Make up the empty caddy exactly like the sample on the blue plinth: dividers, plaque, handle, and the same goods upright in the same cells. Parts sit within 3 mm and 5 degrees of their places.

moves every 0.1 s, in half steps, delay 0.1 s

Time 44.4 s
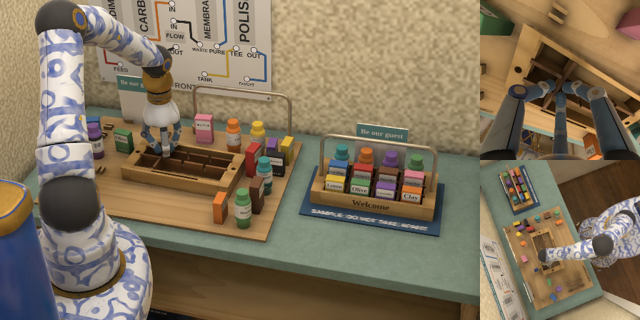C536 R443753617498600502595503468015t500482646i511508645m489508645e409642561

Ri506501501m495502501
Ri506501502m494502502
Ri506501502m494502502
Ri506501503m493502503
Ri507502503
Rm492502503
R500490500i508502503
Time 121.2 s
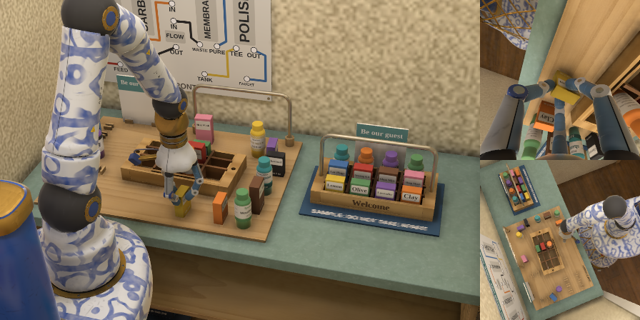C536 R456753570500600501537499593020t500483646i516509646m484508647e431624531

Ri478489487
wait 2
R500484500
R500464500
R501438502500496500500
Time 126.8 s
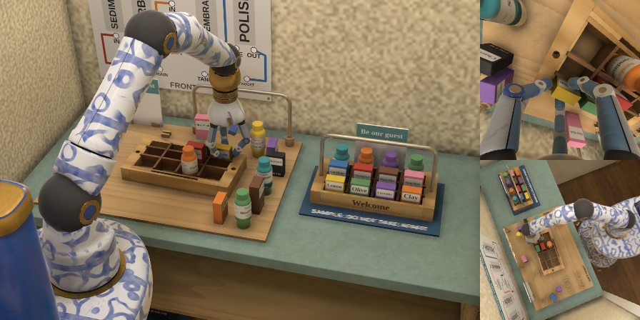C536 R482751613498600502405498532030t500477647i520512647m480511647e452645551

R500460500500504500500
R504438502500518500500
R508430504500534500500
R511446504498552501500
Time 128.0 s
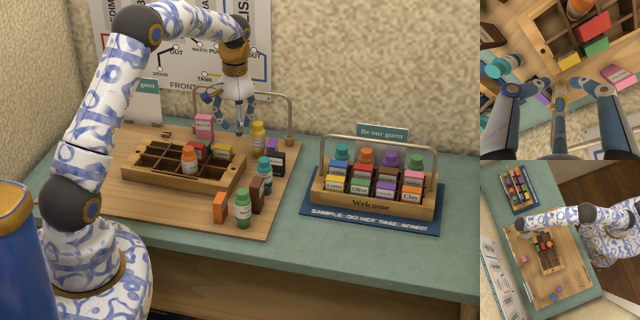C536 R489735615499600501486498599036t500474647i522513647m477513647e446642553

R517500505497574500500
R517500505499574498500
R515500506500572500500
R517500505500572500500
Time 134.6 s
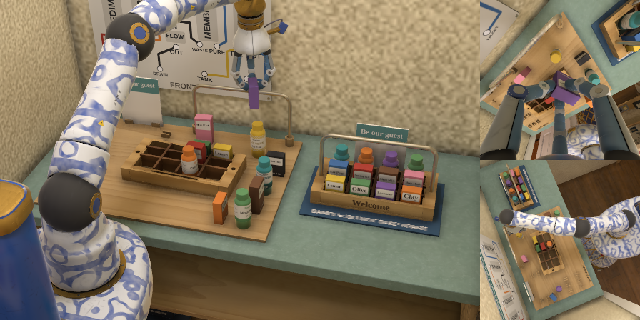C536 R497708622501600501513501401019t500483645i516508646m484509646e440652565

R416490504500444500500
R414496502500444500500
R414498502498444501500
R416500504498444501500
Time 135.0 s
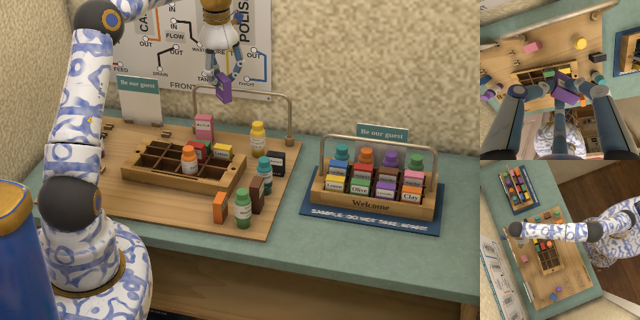C536 R478706623500600502554501416019t500483645i516508646m484509646e427642560

R416506504498444501500
R417514502500444500500
R424532502500450500500
R434550501498458501500
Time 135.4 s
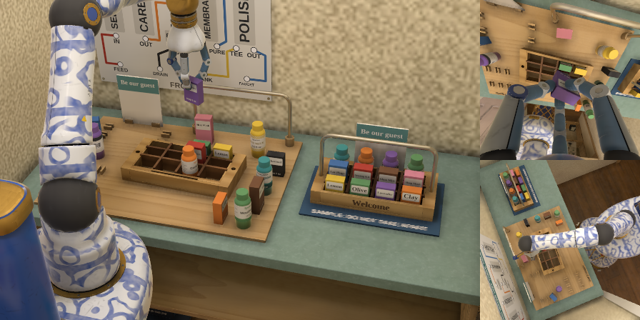C536 R459709624500600502584501446019t500483645i516508646m484509646e418636555

R450564502498468501500
R469570499500478500500
R482568499500488500500
R490562500500494500500i477490487m523491487
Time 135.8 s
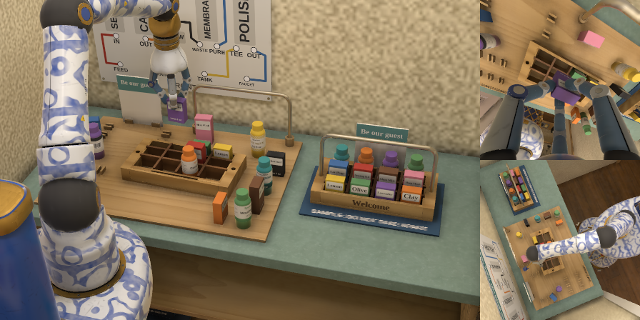C536 R450724624500600501594500466019t500483645i516508646m484509646e414636555

R496548501
R499530498
R502514499
R502504499
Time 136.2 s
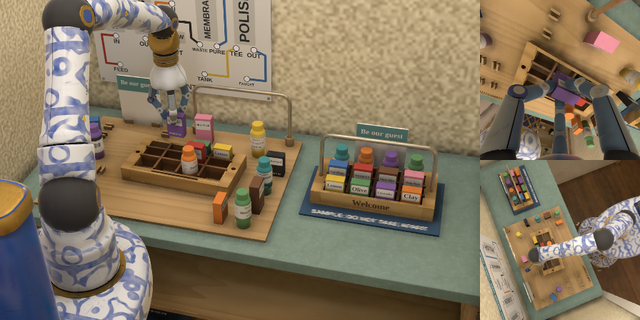C536 R449733624500600501595500468019t500483645i516508646m484509646e414638558

hold
hold
hold
R502508499500500497500
R503520497501500494500
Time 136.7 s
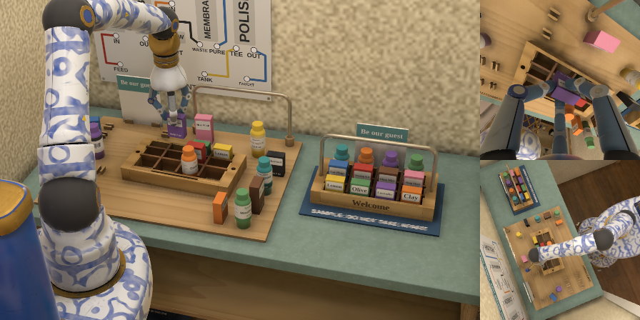C536 R449734624500600501595500468019t500483645i516508646m484509646e414639558

R503538497499500496500e488516514
R503554500
R500556500
R502550499
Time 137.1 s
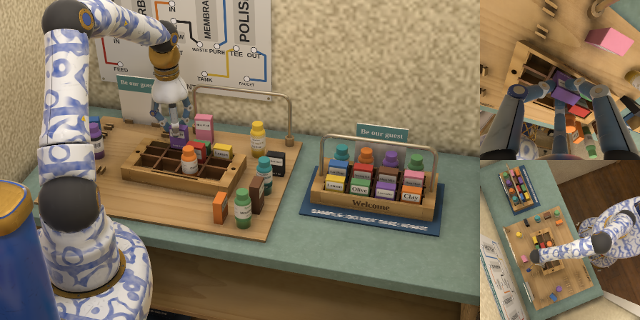C536 R449743624502600500595498468019t500483645i516508646m484509646e413642561

R502540499
R500528500
R499514498i476491487m524491487
hold
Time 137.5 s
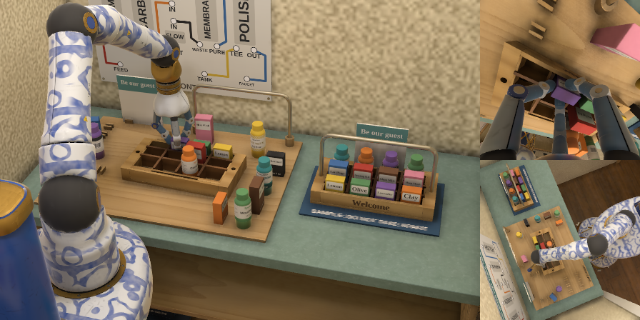C536 R450751624502600500595498468019t500483645i516508646m484509646e413646565

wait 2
Rt500507497i487495494m513495494
Rt500499500i500499500m501500500
Ri501500500m499500500
Rt500499500i501501500m499501500
Rt500498500i501501500m499501500
Rt500497500i501502500m498501500
Rm498501500
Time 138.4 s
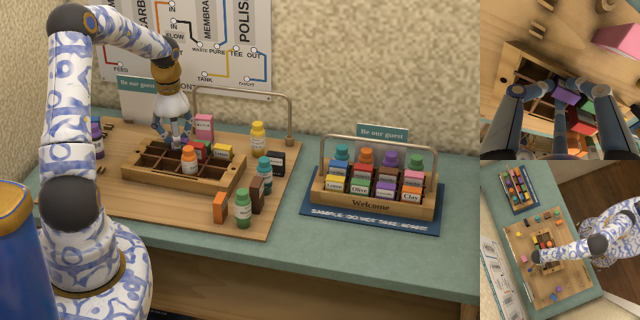C536 R449751624502600500595498468024t500481646i519510647m482510647e413645564

R500500500t500499500
Rt500501500
Rt500499500i501500500
hold
Rt500498501i501501500
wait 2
R500480500t500498500i501501500m499501500
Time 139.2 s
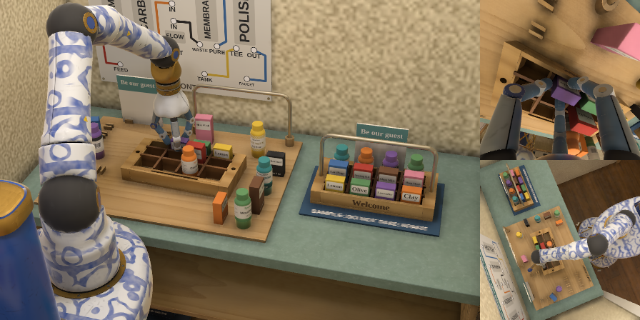C536 R449751624502600500595498468030t500477647i520512647m480511647e413646564

R502458499
R507436487500490500500
R515422470496478501500
R526434443493458503500
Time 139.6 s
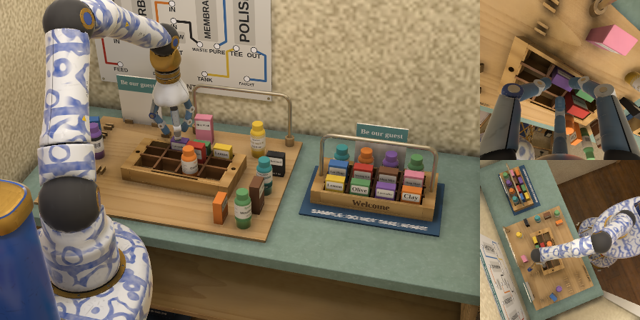C536 R451741622502600500596498473033t500475647i521512647m479512647e413641560

R538458423491440505500
R545476410492432506500
R546492407491428508500
R546498407491428508500
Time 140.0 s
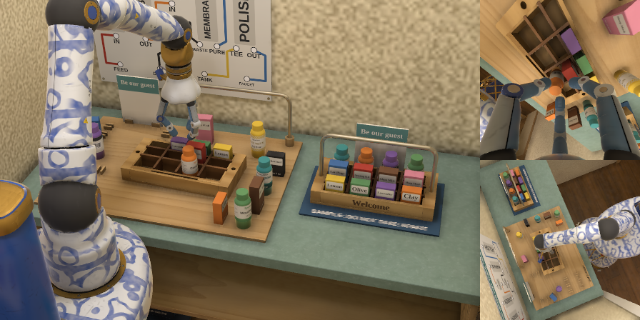C536 R459732604500600496598500519033t500475647i521513647m479512647e419631548

R546500407492428509500
R546500404492428512500
R546502404492428512500
R545510410493430511500
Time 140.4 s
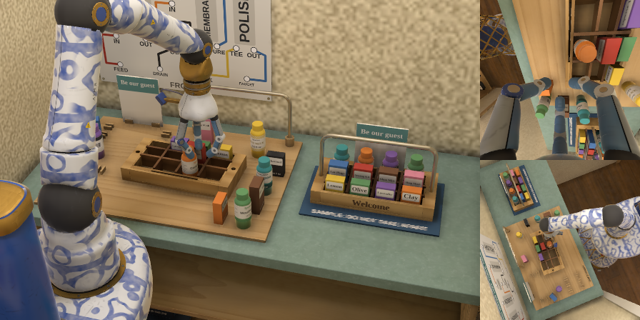C536 R469732583497600490573509568033t500475647i521513647m479512647e426626538

R540520416494436512500
R533536432496448511500
R524550453495464507500
R513546472497480503500
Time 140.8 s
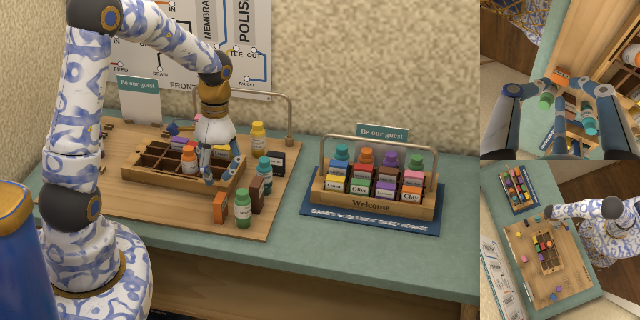C536 R477739566495599486535515592033t500475647i521513647m479512647e432625534

R504530489498492501500
R500516497
hold
hold
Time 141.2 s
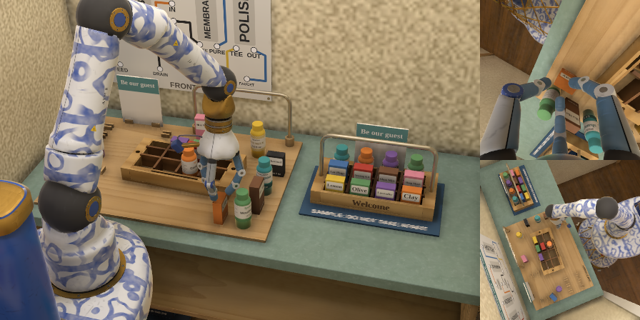C536 R478745564495599484529517594033t500475647i521513647m479512647e435627537

hold
hold
R502508499502498499500
R500520497502496499500
R499528498
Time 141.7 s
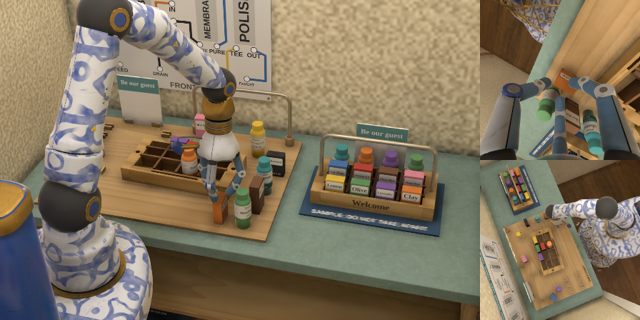C536 R479746564495599485528516595033t500475647i521513647m479512647e436628537

R499532498500498500500
R500526500
R500518500
R500508500
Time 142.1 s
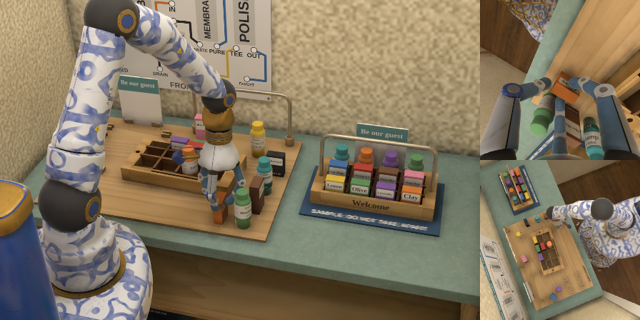C536 R478752563496599484527516595033t500475647i521513647m479512647e438630540

hold
hold
Rt500505500i495497500m505497500
hold
Rt500505500i495497500m505497500
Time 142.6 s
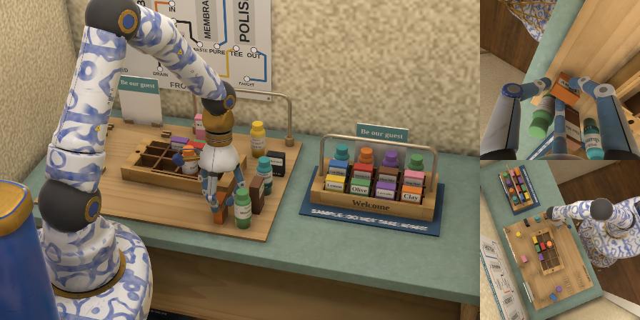C536 R478753563496599485527516595031t500477647i520512647m480512647e438630541

Rt500505500i499499499m501499499
Rt500501500i497498499m503499499
Rt500506497i489494495m511494495
Rt500512494i481489490m519489490
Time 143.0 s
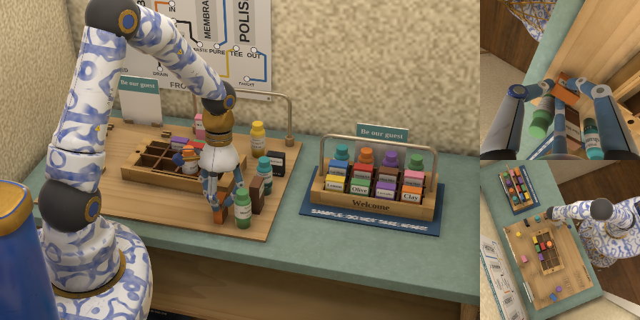C536 R478753563496599485527516595024t500481647i518510647m482510647e438630541

Rt500516491i476487486m523487486
Ri477488486
hold
Rt500514493m522489487
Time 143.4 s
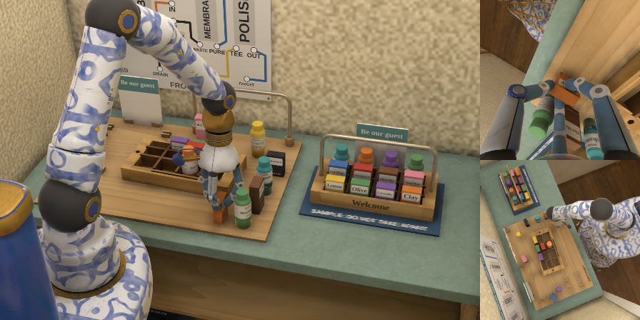C536 R478753563496599485527516595019t500483645i516509647m484508646e438630541

hold
hold
R500482500
R500460500
R497434505500502500500
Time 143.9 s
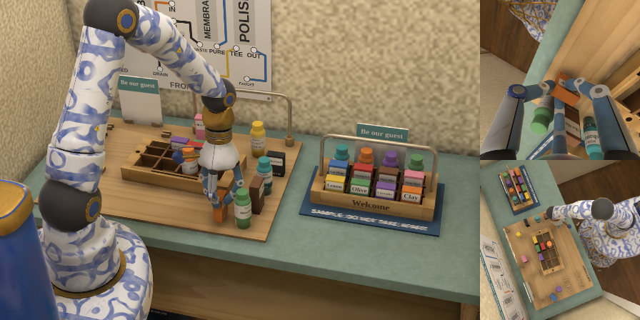C536 R479750563496599485527516595019t500483645i516509647m484508646e438630540

R493414511500508500500
R486406524502518499500
R476410540502528499500
R464430557502540499500
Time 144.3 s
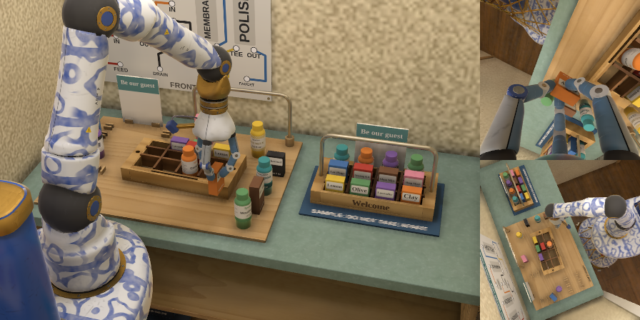C536 R476731567495599487537514592019t500483645i516509647m484508646e431624531

R454454570503550497500
R449476580503556497500i477490486m523490486
R446492582504560499500
R447500581503560500500
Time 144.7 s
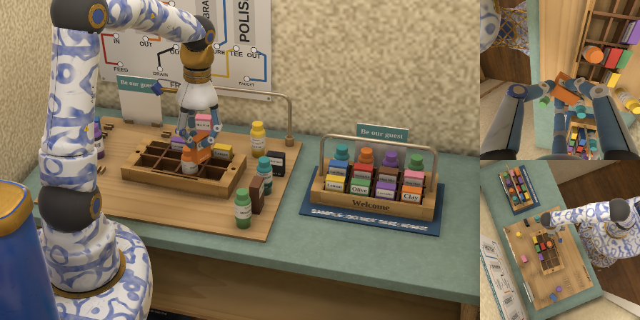C536 R465722583493599491569511571019t500483645i516509647m484508646e426623531

R447500581503560500500
R447500581504558502500
R447500581504558502500e477518539
R447502584503558503500
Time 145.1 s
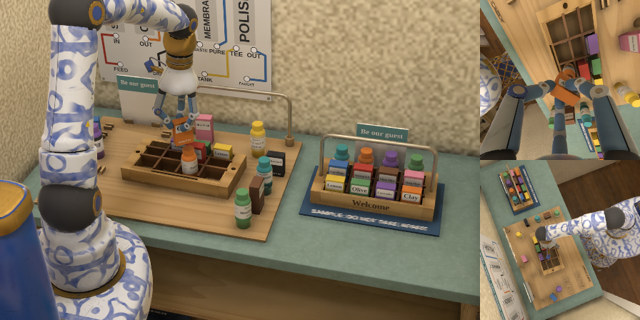C536 R453722601489599497594511533019t500483645i516509647m484508646e423626539

R446504582503558503500
R449508580504558505500
R451516576502556506500
R457532565501548504500
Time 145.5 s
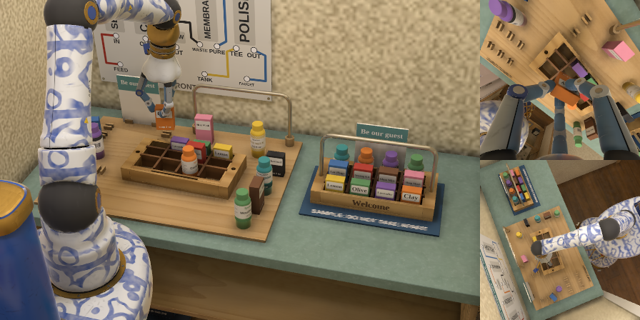C536 R442723620486599503598514490019t500483645i516509647m484508646e418631548

R471544547503534503500
R484540525503520503500
R495532509
R501518502
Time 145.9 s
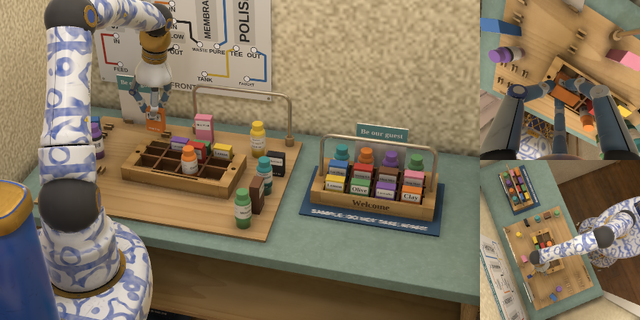C536 R436732628484599506593517469019t500483645i516509647m484508646e416637556

Rm524491486
hold
R500498500
hold
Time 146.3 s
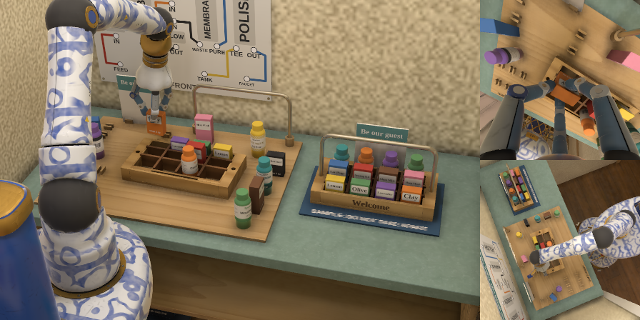C536 R436733629484598507593517469019t500483645i516509647m484509646e416638557

hold
R500502500500500497500i476491486
R500506500498500494500
R499510498497500493500
R500518497499500493500
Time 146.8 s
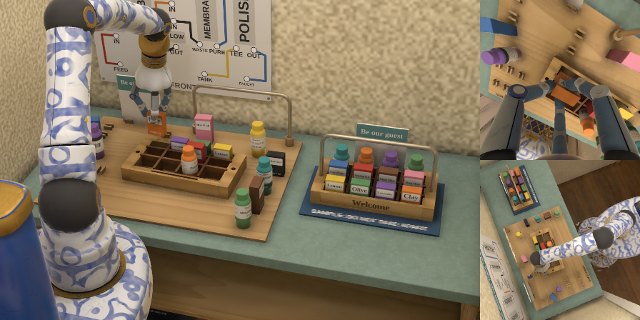C536 R436734629487599506594514469019t500483645i516509647m484509646e415638557

R500536497499500496500
R502552499
R502556499
R500548500
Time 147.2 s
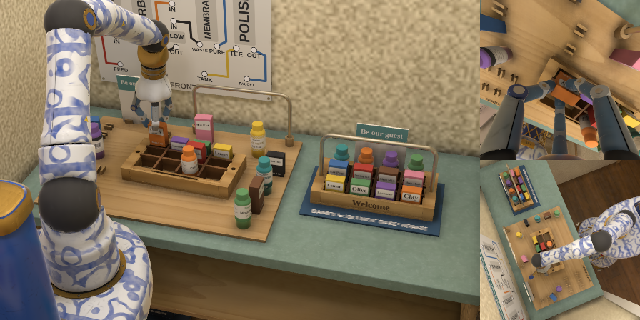C536 R436743628489599505594512468019t500483645i516509647m484509646e414641560

R500538500502500499500
R500526500
R500512500
hold
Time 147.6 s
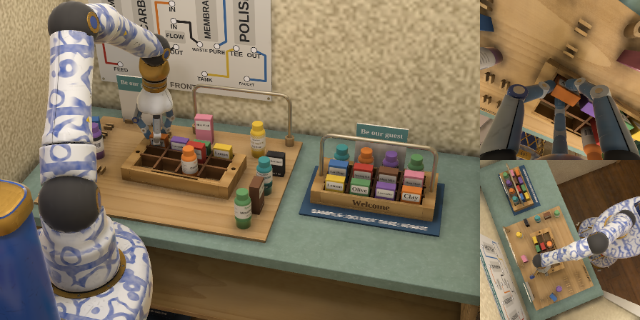C536 R436751629490599505594511468019t500484645i516509647m484509646e414644563

hold
Rt500510495i481493490m518493490
Rt500503498i493497497m507498497
Rt500499500i501500500m499500500
Rt500499500i501500500m499500500
Rt500498500i501501500m499501500
Rt500498500i501501500m499501500
Rt500498500i501502500m498502500
Rt500499500
Rm499501500
Ri501500499
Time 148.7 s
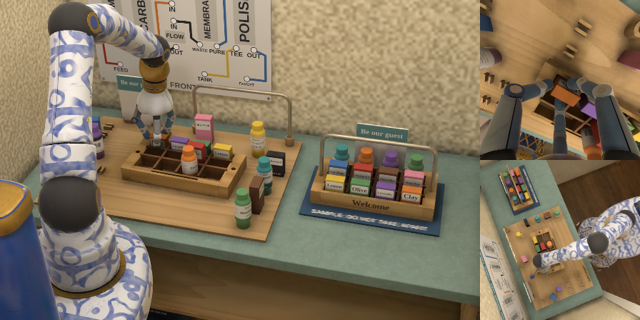C536 R436751629490599505594511469028t500480645i519512647m480511647e414644563

Rt500498501
Ri501500500
Rt500498501
R499498498t500496501i503501501m497502500
R500482500i502501500
R504464502501500502500
R522454505509498505500t500499500
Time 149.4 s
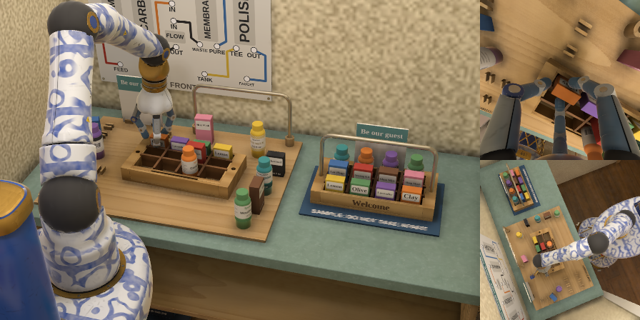C536 R436749628490599505594511469034t500475647i522512647m478512647e414644563

R544452510519494508500
R559464516525492508500
R563478518527492511500
R565486520530492512500
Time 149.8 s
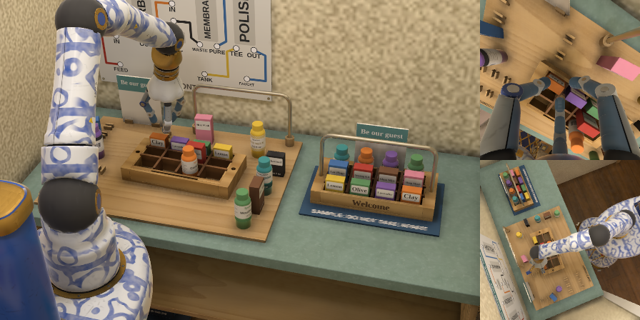C536 R444740631485597517595519474035t500474647i522513647m477513647e421639558

R565490517530492509500
R559496516528492509500
R548502515522494508500
R533512509517496505500
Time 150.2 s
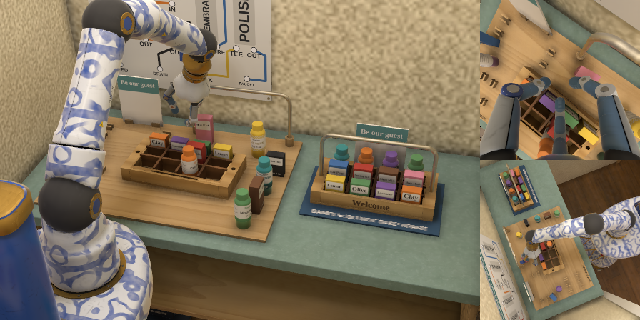C536 R458737636476590536594531486036t500474647i522513647m477513647e435639555

R518518503510498502500
R508512501
hold
hold
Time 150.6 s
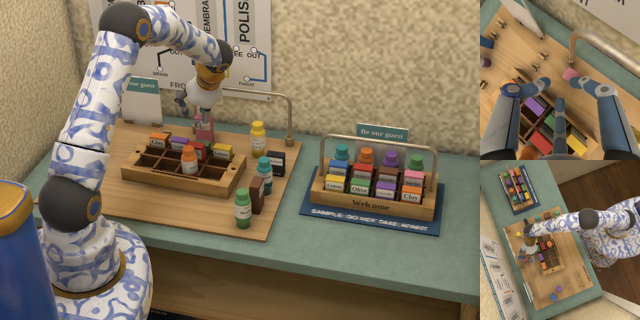C536 R463740637473586542594534490036t500474647i522513647m477513647e440642555

hold
hold
R502504512502500499500
R506510523
R509514531502502499500
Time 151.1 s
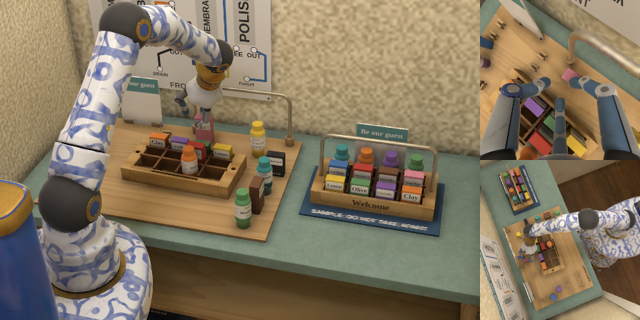C536 R463740638473586543594534490036t500474647i522513647m477513647e441642556

R509516531
R505524522
R502534509
R501532502
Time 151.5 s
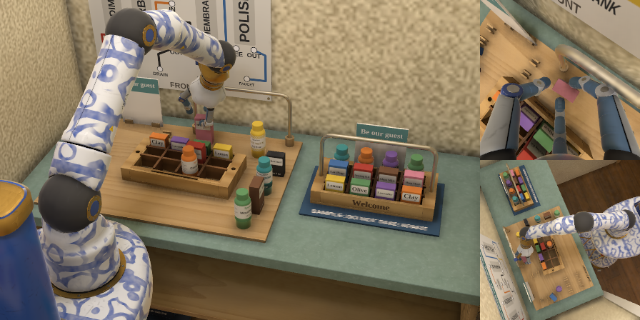C536 R465744644474586543594533490036t500474647i522513647m477513647e442648560

R500522500
hold
R500502500
hold
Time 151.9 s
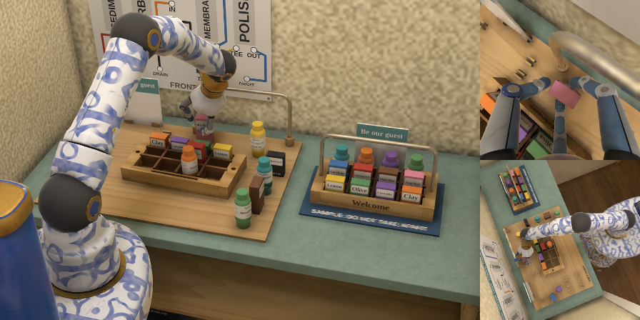C536 R465749645474586544594533490036t500474647i522513647m477513647e443650562

hold
Rt500504500i497499500m503498500
Rt500506500i495497500m505497500
Rt500506500
Rt500506500i499500500m501500500
